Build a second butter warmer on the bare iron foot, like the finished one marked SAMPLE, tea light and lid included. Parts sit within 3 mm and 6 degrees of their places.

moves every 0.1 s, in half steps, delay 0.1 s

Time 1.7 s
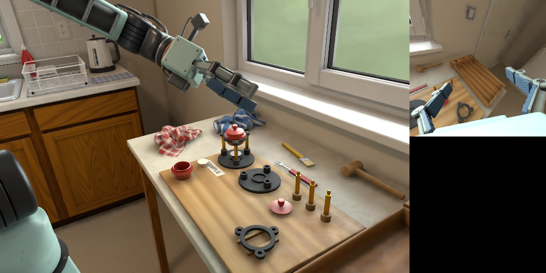C525 R520548384581547465493449414138e400475363

R477520597502456526500e570474422
R479508602508460523500e576484427
R482498604516464520500e585490435
R482498604520468518500e592496443
R480504600519470519500e597506459
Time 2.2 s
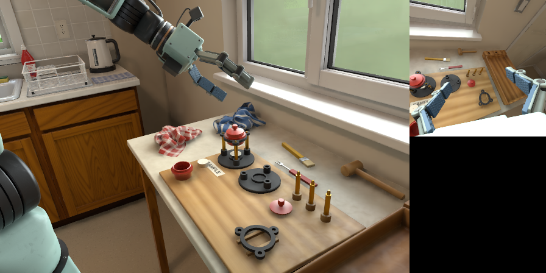C525 R514550412575566500536459416138e420469343

R479508598516472520500e597514473
R477516592515474519500e594520485
R474524590515474519500e594526494
R473528583511476517500e588530505
R471532580508478518500e583534515
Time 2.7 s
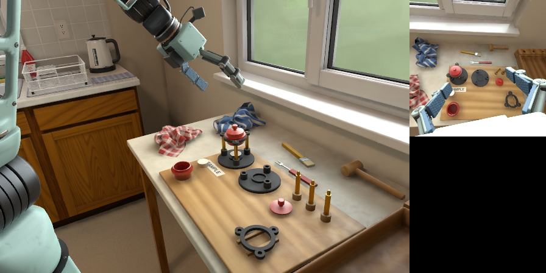C525 R507554437558577526562479425138e447473337

R467538573507480517500e574538522
R466542568505482516500e568540525
R467542562503482515500e562538529
R466544554503484515500e552538530
R468542546502486513500e543536530
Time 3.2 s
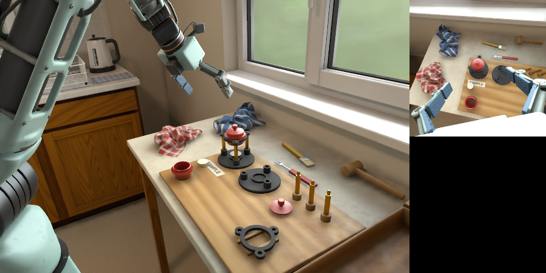C525 R498565456540583538577492437138e467483344

R470538538501488510500e535532528
R474530531500490509500e528526524
R480526525501492507500e521522520
R485520519500496504500e515516515
R490512510501498503500
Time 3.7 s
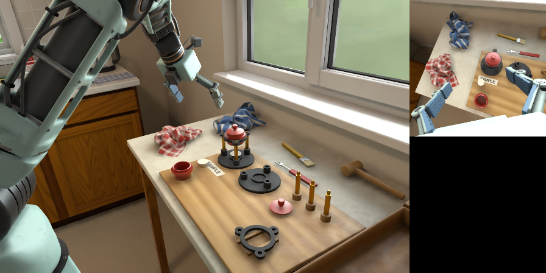C525 R491574466529586541583499444138e477492351

hold
hold
hold
R500500500
hold
R500510500
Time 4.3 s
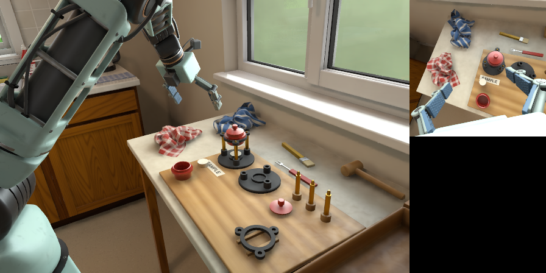C525 R490575467528586542583500444138e478493352

R500524500
R500550500
R499576497500500500460
R498594499500500500460e519528524
R499602497500500500460
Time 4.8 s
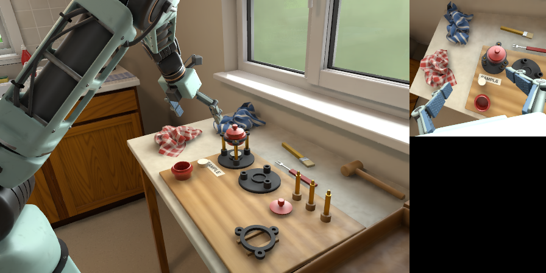C525 R490589466528587542583500444136e479495355

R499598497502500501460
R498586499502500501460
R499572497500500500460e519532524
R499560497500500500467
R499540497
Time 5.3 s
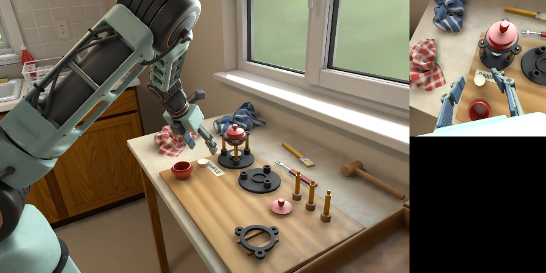C525 R490613466527587542583501444069e484504363

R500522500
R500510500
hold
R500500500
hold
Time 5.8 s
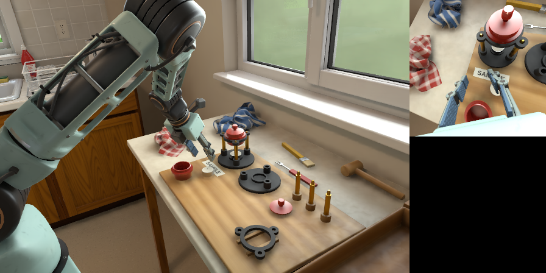C525 R490617466527586542583501444058e486507365

hold
hold
R501494494500502500500
R503490486500506500500
R506490472500516500500
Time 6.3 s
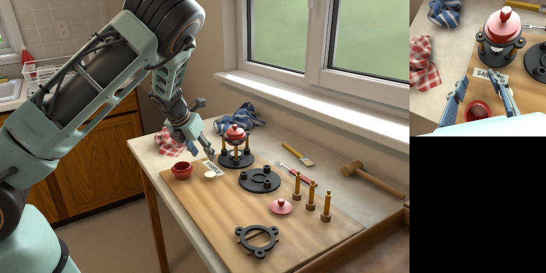C525 R490617465528586542582501443058e485507365

R511492458500524500500
R514496449498526499500e491480484
R513500446498528499500e492484485
R510502453500526500500
R508504459500522500500
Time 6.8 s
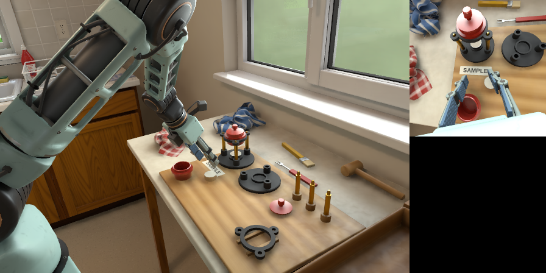C525 R493615453537586535567501426058e483501361

R509508466498518499500
R507510474498514499500
R504510484498508499500
R502510492500504500500
R499506497
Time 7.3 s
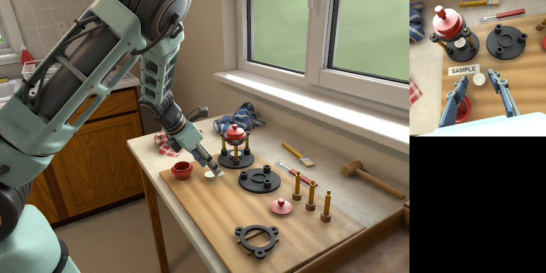C525 R495618445541586529557500418058e482500360

hold
hold
R500510500499502502492
R500520500
R499520502
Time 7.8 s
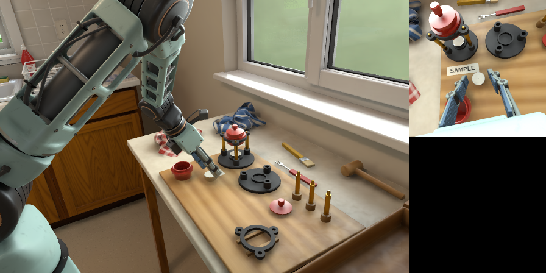C525 R495620445541587528556501417056e482500361

R500516500
R500510500
hold
hold
R500500500500500500486
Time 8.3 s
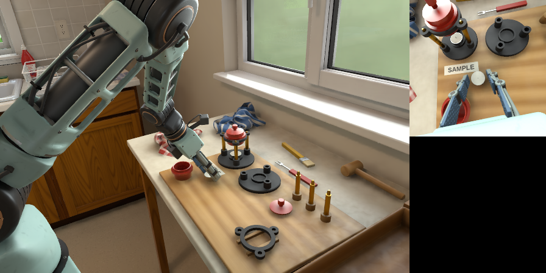C525 R495623445541587528556501417050e483503363

hold
hold
hold
R500498500
R505488498
R514476496500498500500e497488480
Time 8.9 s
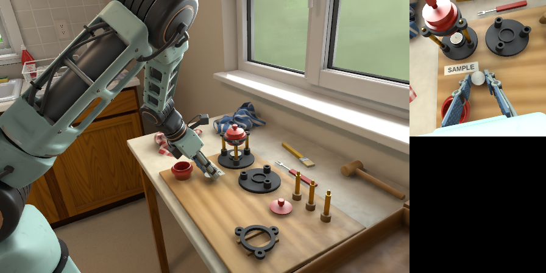C525 R495622445541587528556501417037e483503363

R537466490500492500500e500482462
R563462484500486500500e503480445
R582462478500484500500e506484435
R588468477500482500500e510496435
R590478476500482500500
